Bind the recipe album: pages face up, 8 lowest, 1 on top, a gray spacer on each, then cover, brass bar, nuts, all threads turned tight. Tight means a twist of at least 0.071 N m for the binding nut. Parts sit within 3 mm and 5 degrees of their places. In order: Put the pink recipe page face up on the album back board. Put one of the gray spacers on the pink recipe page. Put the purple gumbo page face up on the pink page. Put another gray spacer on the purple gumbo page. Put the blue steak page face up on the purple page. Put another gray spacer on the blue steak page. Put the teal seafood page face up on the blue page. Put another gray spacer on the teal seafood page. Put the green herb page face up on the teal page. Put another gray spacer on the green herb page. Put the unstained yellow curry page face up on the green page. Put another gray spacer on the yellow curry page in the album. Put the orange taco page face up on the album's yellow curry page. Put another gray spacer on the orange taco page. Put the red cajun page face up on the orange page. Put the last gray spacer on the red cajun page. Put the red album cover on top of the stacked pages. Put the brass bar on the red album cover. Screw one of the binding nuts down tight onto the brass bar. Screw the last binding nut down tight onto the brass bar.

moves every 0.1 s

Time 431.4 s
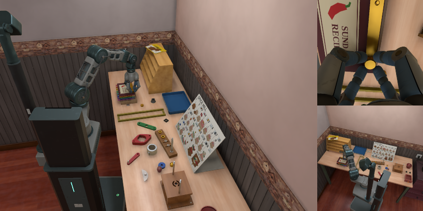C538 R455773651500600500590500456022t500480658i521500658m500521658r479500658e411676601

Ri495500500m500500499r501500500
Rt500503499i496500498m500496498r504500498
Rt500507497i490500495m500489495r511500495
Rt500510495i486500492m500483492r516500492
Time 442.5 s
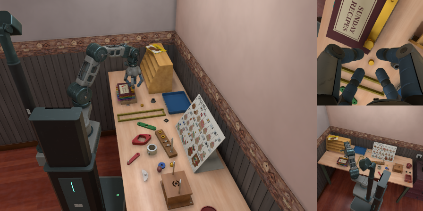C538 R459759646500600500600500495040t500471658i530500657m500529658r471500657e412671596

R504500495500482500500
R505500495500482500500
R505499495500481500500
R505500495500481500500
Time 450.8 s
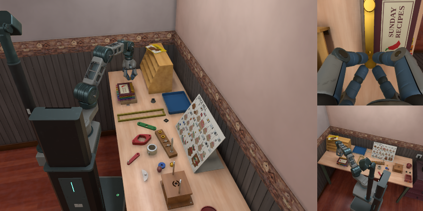C538 R449761676500600500415500553019t500481657i520500657m500519657r482500657e417682612

R500499500
hold
hold
R500504500
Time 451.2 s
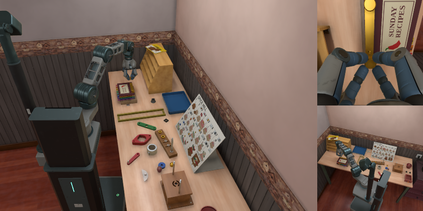C538 R449761676500600500415500553019t500481657i520500657m500519657r482500656e417682612

R501508500
R501514500
R501516500
R501516500
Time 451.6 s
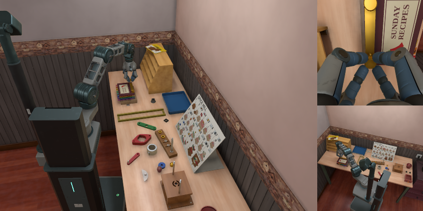C538 R449766676500600500415500553019t500481657i520500657m500519657r482500656e418683613

R501513500
R500509500r507500498
R500506499
R500504499
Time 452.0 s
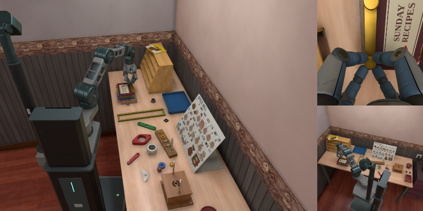C538 R449771676500600500415500553019t500481657i519500657m500519657r482500657e418684614

R500503500
hold
hold
hold
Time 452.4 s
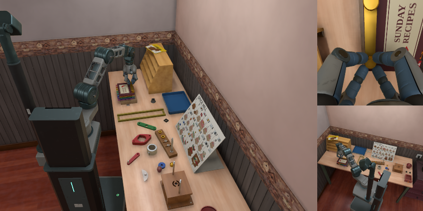C538 R449771676500600500415500553019t500481657i520500657m500519657r482500657e418684614

R499501500500508500500
R499502500500519501500
R499502500500534501500e495505502
R500502499500547500500m501494498r508500496
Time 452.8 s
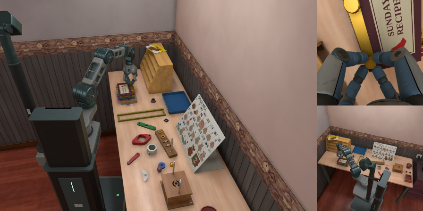C538 R449772676500600500439500579019t500481657i519500657m500519657r482500657e417685614

R499502500500553500500
R500502500500554500500
R500502500500555500500
R499501500500555500500
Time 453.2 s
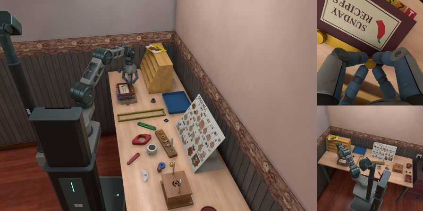C538 R449772676500600500514500599019t500481657i519500657m500519657r482500657e415686615

R500501500500555501500
R500502500500554501500
R500502500500554500500
R500501500500555500500
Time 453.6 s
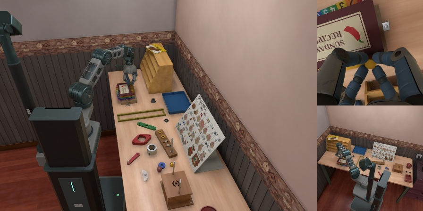C538 R449772676500600500580500560019t500481657i519500657m500519657r482500657e414688615

R500501500500555500500
R500502500500555500500
R500501500500555500500
R500501500500555500500
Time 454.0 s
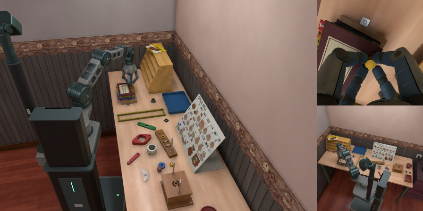C538 R449772676500600500599500484019t500482657i519500657m500520657r482500657e413689615

R500501500500555500500
R500501500501555500500e495507500
R500502500501554500500
R500501500500554500500
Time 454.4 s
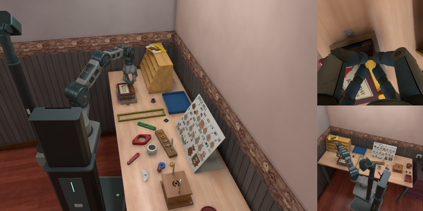C538 R449772676500600500558500419019t500482657i520500657m500520657r482500657e412691615

R501501500500554500500
R501502500500553500500t500503499i494500498m500495498r506500498
R500501499500544500500t500501499i498500499m500498499r502500499
R501501499500532500500t500499500i501500500m500501500r499500500
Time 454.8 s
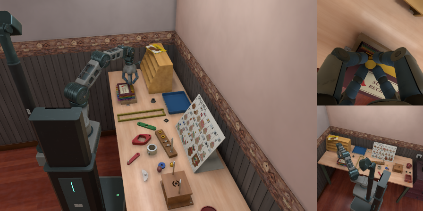C538 R449772676500600500493500400020t500481657i520500657m500520657r481500657e411692616

R500501500500517500500t500497500i503500500m500504500r497500500
R500501500t500495500i505500500m500506500r495500500
Rt500492500i508500500m500508500r492500500
R501500500500500500500t500494500i505500500m500505500
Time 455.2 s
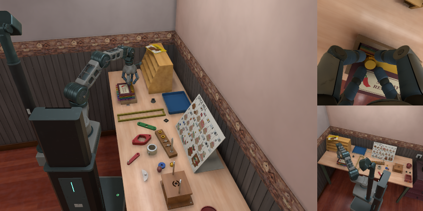C538 R449772676500600500483500401033t500474657i526500657m500526657r475500657e411693616

Rr496500500
hold
R500500500500496500500
R500499499500488500500
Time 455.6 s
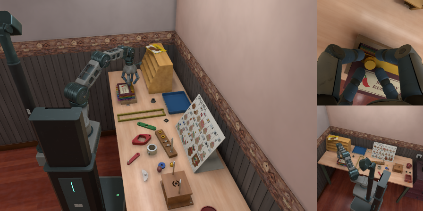C538 R449772676500600500487500401036t500472657i527500657m500527657r473500657e411693616

R500499499500474500500
R500499500500459500500
R500500501500450500500
R500500500500446500500
